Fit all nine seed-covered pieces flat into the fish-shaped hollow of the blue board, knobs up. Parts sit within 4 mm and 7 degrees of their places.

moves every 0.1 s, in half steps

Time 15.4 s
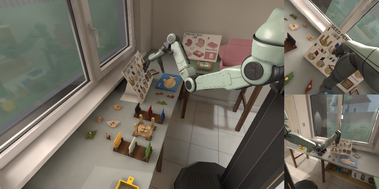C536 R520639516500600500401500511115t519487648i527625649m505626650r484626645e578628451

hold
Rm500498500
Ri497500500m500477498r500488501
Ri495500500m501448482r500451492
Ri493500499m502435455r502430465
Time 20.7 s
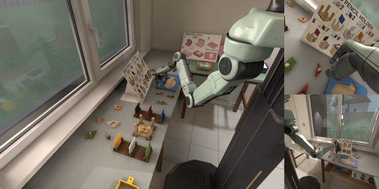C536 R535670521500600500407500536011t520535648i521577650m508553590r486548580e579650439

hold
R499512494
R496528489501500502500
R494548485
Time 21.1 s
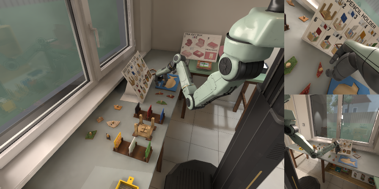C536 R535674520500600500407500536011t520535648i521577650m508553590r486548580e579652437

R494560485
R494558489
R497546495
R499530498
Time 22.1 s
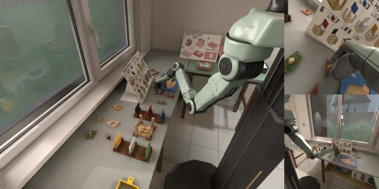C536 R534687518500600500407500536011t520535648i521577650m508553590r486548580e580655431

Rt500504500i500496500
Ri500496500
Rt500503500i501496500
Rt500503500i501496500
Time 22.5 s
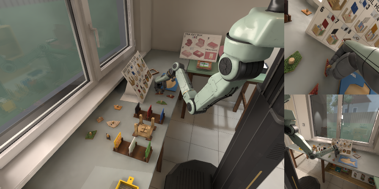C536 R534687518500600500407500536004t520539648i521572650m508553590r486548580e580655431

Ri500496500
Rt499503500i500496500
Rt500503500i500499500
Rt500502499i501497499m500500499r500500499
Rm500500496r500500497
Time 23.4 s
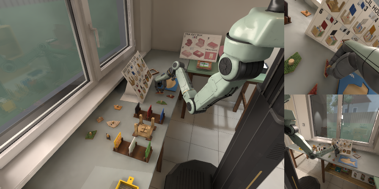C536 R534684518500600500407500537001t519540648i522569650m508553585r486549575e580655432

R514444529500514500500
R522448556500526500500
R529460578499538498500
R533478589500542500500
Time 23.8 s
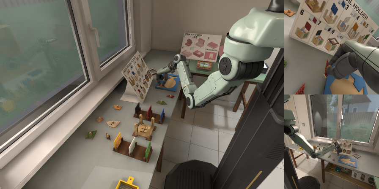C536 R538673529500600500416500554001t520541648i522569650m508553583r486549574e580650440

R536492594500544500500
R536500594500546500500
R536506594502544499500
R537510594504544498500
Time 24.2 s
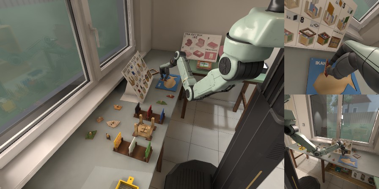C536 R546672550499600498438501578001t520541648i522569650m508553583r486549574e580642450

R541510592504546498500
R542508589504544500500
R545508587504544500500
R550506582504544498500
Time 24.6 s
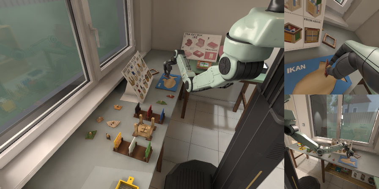C536 R556674570499600499468501595001t520541648i522569650m508553583r486549574e580633460

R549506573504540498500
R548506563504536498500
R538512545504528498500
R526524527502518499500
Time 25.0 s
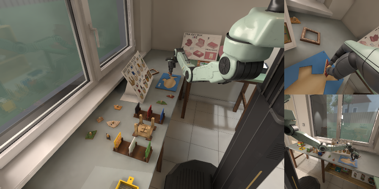C536 R566676584499600499494501600001t520541648i522569650m508553583r486549574e581621469

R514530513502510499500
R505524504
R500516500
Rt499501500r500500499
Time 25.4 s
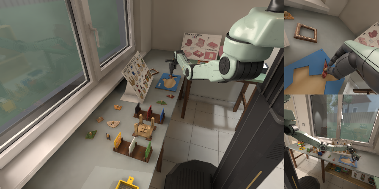C536 R568681586499600500498500600000t520544647i522566649m508553583r486549574e581619470

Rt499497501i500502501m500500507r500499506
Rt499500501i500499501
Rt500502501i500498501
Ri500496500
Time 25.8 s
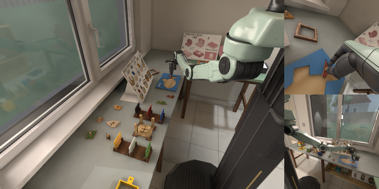C536 R568681586500600500498500600000t520543648i522566650m508553589r486548580e581619470

Rt500499500i500501500
Rt500495500i499508500
Rt500491500i499512500
Rt500492500i499511500
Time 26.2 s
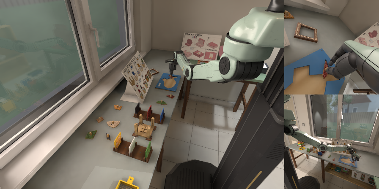C536 R568681586500600500498500600002t520540649i521571650m508553590r486548580e581619470

Rt500494500i499507500
hold
hold
hold
R500498500
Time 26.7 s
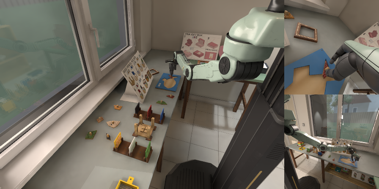C536 R568681586500600500498500600011t520535648i521578650m508553590r486548580e581619470

R500490500
R500476500
R504454498
R506434499
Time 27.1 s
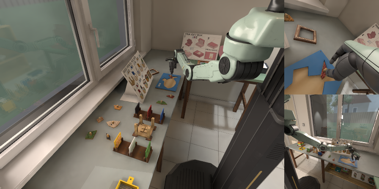C536 R568676586500600500498500600011t520535648i521578650m508553590r486548580e581620469

R512430500
R516436500
R516464500
R510492501
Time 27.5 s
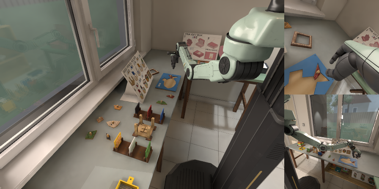C536 R571663586500600500498500600011t520535648i521578650m508553590r486548580e583618470

R504504500
hold
hold
R496508497
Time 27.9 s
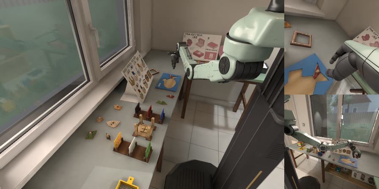C536 R571664586500600500498500600011t520535648i521578650m508553590r486548580e583618470

R492520498500502500500
R488540495500504500500
R486556496502504499500
R488564495502504499500
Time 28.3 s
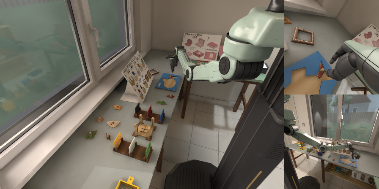C536 R569674585500600500501500600011t520535648i521578650m508553590r486548580e582620469

R489560497
R495550498500502500500
R500538500
R500524500
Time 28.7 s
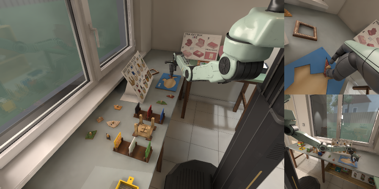C536 R568684585500600500502500600011t520535648i521578650m508553590r486548580e581620469

R500514500
R499506498
hold
R500500500
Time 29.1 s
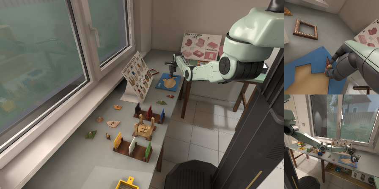C536 R568685584500600500502500600011t520535648i521578650m508553590r486548580e581621469

hold
hold
Rt500502500i500498500
Rt500505500i501494500
hold
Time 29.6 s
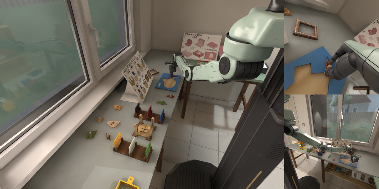C536 R568685585500600500502500600007t520537649i521574650m508553590r486548580e581620469

Rt500504500i501494500
Rt500504500i501494500
Ri500495500
Rt500499500i500499500
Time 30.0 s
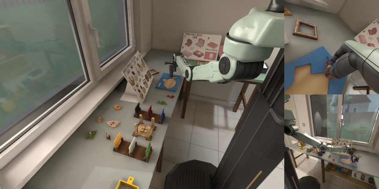C536 R568685585500600500502500600002t520540649i522569651m508553590r486548580e581620469

Rt500503499i500496498m500500498r500500498
Rm500499496r500500496
Rt500505499i501495499
R499500503500498500500t500505499m500500496r500500496
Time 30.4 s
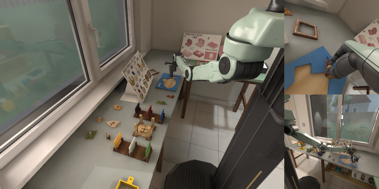C536 R568685585500600500502500600001t520540649i522569650m508552586r486549576e581620469

R498500505m500500497r500501497
R498500505m500500497
R497500504
R497500504
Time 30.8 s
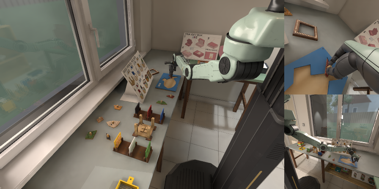C536 R567685586500600500501500600001t519540649i522568651m508552583r486549574e581618470

hold
hold
R500500500
hold
hold
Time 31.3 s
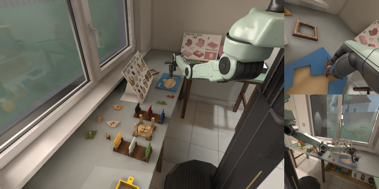C536 R567685586500600500501500600001t519540649i522568651m508552583r486550574e580617471

R499500503
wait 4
Rt501502499i500498499
Rt500499500i500499500
Ri500501500
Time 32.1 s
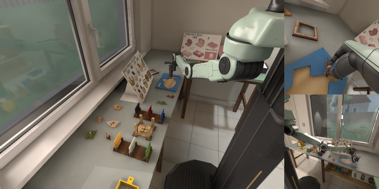C536 R567685586500600500501500600002t519539649i522569651m508552583r486550574e580617471

Ri500501500
Rt500499500i500501500
Ri500502500
Rt500495500i499505500
Rt500494500i499509500m500500503r500499503
Rt500496500i499507500m500499504r500499504
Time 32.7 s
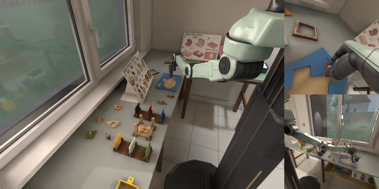C536 R567685586500600500501500600009t519535649i521574651m508552583r486549574e580617471

Rt500499500m500499504r500499505
Rt500501500m500500503
Rm500501502
R500494500m500501502r500500501
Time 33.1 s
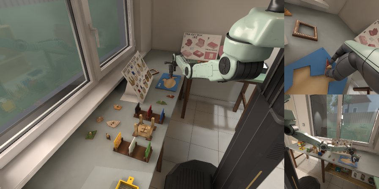C536 R567685586500600500501500600012t519534649i521578651m508552588r487548579e580617471

R500486500
R498474496
R495460491
R487456480
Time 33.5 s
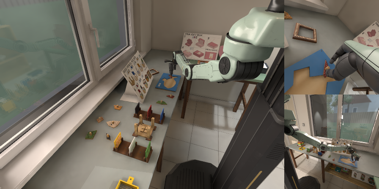C536 R567680586500600500501500600012t519534649i521578651m508552589r487548580e580619470

R475464463
R467474448
R461478437
R457480430
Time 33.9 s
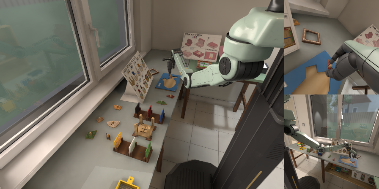C536 R560673575500600501501499600012t519534649i521578651m508552589r486548580e577631461

R451482419497498499500
R446482409
R440484403497498499500
R436484400497496499500
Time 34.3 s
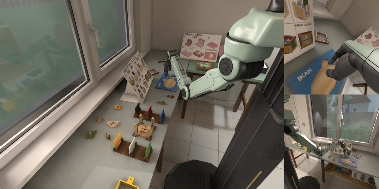C536 R549668556500600501500499600012t519534649i521578651m508552589r486548580e573643447

R436486400
R435488399497496499500
R433490398
R432490396497496499500
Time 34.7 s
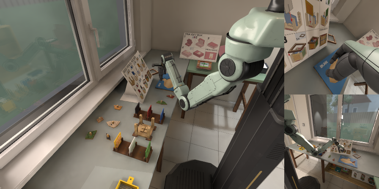C536 R534665534500600502498498600012t519534649i521578651m508552589r486548580e568651434

R430488397
R427490401496496500500
R426492402
R426492402497498499500
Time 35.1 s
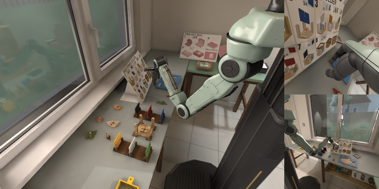C536 R519663512500600501496499600012t519534649i521578651m508552589r486548580e563656423

R421492402
R419494403498498501500
R418494408
R415494412497500499500
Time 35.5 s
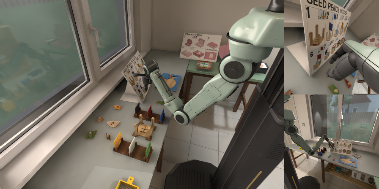C536 R502661491500600501495499600012t519534649i521578651m508552589r486548580e557657413

R411496412497502499500
R408498416
R406498419498504501500
R405500422498506501500
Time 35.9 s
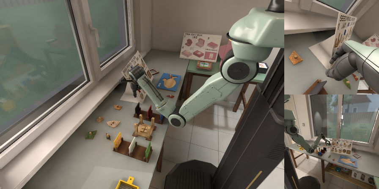C536 R482661472500600501497499600012t519534649i521578651m508552589r486548580e547655407

R402502426498506501500
R400504429498506501500
R398506435500508500500
R399508441500512500500
